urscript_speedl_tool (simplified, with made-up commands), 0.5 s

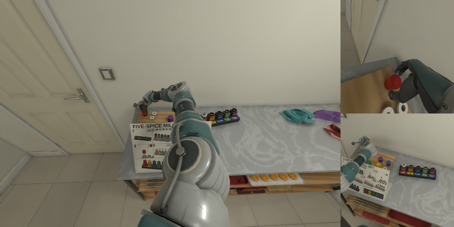R -216 655 682, 0 100 0, -63 0 77, 54, tips 15 12 124, 24 81 125, 6 81 125, -10 40 66, -21 40 59. Base. Head -70 45. Camera 708, 0 71 71, 100 0 0

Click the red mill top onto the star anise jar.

speedl(in_tool([0.000, 0.001, 0.012, 0.00, 0.00, 0.00]), a=5)
rq_move(111)
set_thumb([0.000, 0.000, 0.000])
set_index([0.000, 0.000, 0.000])
set_middle([0.000, 0.000, 0.000])
set_ring([0.000, 0.000, 0.000])
set_little([0.000, 0.000, 0.000])
set_base([0.000, 0.000, 0.000])
set_head([0.00, 0.00])
